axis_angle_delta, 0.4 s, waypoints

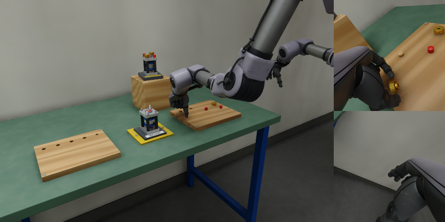R 612 -203 945, 5 -22 -98, 99 -12 7, 96, tips 15 -12 123, 26 105 124, 5 106 125, -16 106 122, -40 102 103. L 501 351 890, -1 -18 -98, -100 6 0, 21, tips 15 -21 124, 23 -71 126, 5 -43 74, -11 -40 66, -27 -38 59. Base. Camera -517 721 1365, 88 -25 -40, -28 -96 -3

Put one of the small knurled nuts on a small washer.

right position: 0.0 0.0 0.0; thumb: 0.0 0.0 0.0; index: 0.0 0.0 0.0; ring: 0.0 0.0 0.0
left position: 0.1 0.3 -0.5; rotation: -0.97 0.23 0.01 28.7; gripper: 2.2; thumb: 0.0 -0.1 0.0; index: 0.0 0.0 0.0; middle: 0.0 0.0 0.0; ring: 0.0 0.0 0.0; little: 0.0 0.0 0.0
